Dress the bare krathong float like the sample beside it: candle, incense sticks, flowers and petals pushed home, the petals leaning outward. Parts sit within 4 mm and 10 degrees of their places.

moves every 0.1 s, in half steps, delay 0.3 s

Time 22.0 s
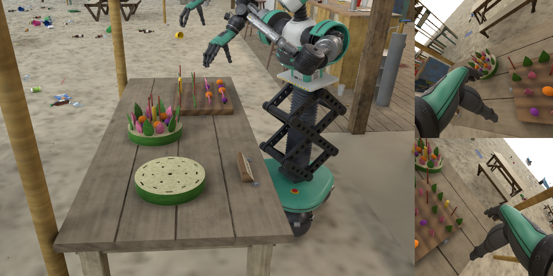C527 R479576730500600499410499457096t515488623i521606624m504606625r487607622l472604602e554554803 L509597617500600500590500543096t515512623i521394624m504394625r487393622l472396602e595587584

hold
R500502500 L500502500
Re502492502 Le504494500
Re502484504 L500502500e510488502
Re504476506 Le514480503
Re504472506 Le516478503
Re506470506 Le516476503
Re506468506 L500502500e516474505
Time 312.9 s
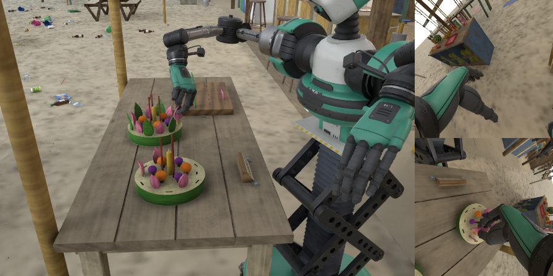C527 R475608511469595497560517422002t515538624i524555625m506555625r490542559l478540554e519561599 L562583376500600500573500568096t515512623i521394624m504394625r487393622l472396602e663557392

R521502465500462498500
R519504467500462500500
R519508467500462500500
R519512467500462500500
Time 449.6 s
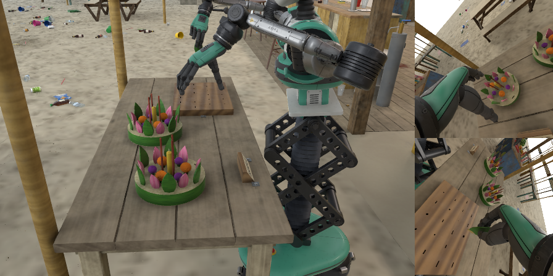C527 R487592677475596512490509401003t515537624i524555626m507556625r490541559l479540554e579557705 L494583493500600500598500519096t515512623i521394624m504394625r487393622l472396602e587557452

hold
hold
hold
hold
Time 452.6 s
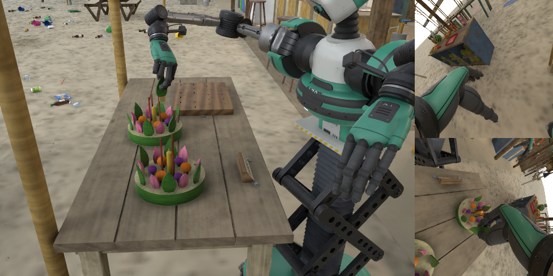C527 R460592526474596492556509417003t515537624i524555626m507555625r490541559l479540554e519556598 L562583376500600500573500568096t515512623i521394624m504394625r487393622l472396602e663557391

R523500477500462500500
R523500475500462500500
R525500473500462498500
R527502473500462498500
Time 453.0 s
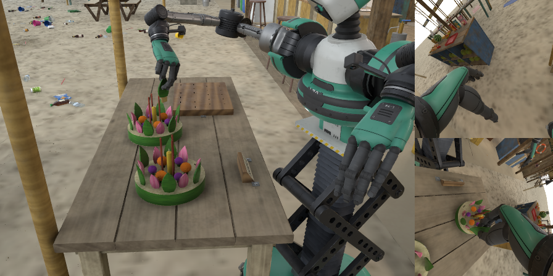C527 R463592523474596490564509424003t515537624i524555626m507555625r490541559l479540554e518555597 L562583375500600500573500568096t515512623i521394624m504394625r487393622l472396602e663557391

R525504475500462500500
R523504477500462500500e483490473
R523506477502462498500e483490471
R525506477502462500500e483492471
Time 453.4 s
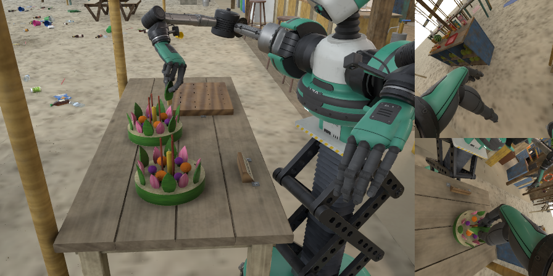C527 R468592517479596483583509445003t515537624i524555626m507555625r490541559l479540554e514554592 L562584375500600500573500568096t515512623i521394624m504394625r487393622l472396602e663557391

R525510477500462500500e485500475
R523510477500464498500e485498473
R523514477500464498500e483498469
R523516477500462500500e485500471
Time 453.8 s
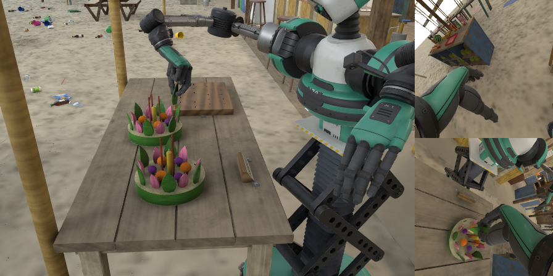C527 R473594512484596478595509471003t515537624i524555626m507555625r490541559l479540554e511553586 L562584375500600500573500568096t515512623i521394624m504394625r487393622l472396602e663557391

R523522477500462500500e483504469
R521522477500462500500e485502469
R521528477500462500500e487502470
R523536477500462500500
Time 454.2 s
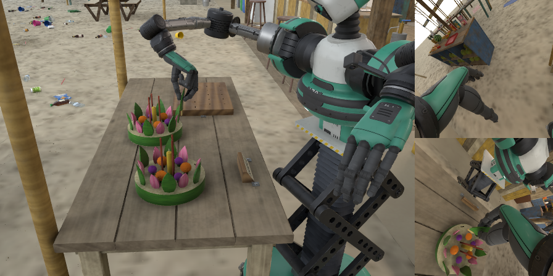C527 R479596506491596474600509498003t515537624i524555626m507555625r490541559l479540554e507553580 L562584375500600500573500568096t515512623i521394624m504394625r487393622l472396602e663557391

R523544477500462498500
R523554477500464500500
R521574479500466500500
R519588481500470500500e487526468
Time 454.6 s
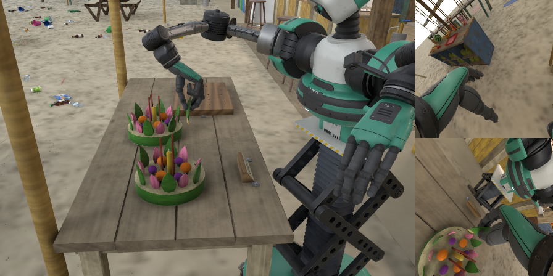C527 R483603501498596473596509526003t515537624i524555626m507555625r490541559l479540554e504554574 L562583375500600500573500568096t515512623i521394624m504394625r487393622l472396602e663557391

R512588486500478500500e491526476
R506578492500488500500e493524480
R502562498
R500544500
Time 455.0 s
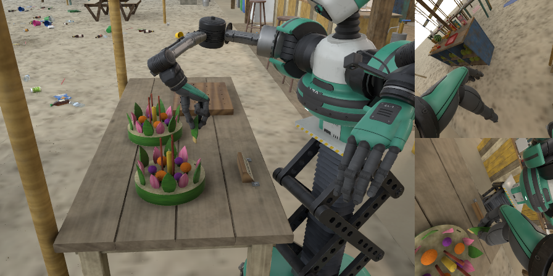C527 R488618496505596473587509549003t515537624i524555626m507555625r490541559l479540554e501559567 L562583375500600500573500568096t515512623i521394624m504394625r487393622l472396602e663557391

R502526500
hold
hold
hold
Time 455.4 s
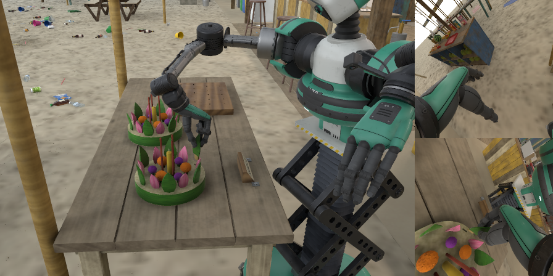C527 R489632495507596474584509554003t515537624i524555626m507555625r490541559l479540554e500564564 L562583375500600500573500568096t515512623i521394624m504394625r487393622l472396602e663557391

hold
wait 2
R492504508498500498500
R486510511498500496500
R492512508
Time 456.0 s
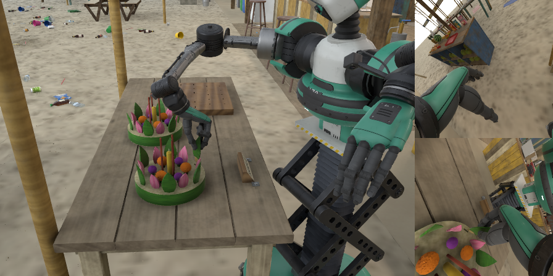C527 R489633495507596474584509554003t515537624i524555626m507555625r490541559l479540554e500564564 L562583375500600500573500568096t515512623i521394624m504394625r487393622l472396602e663557391

R500508500
R504506498
R504506498
R506506498
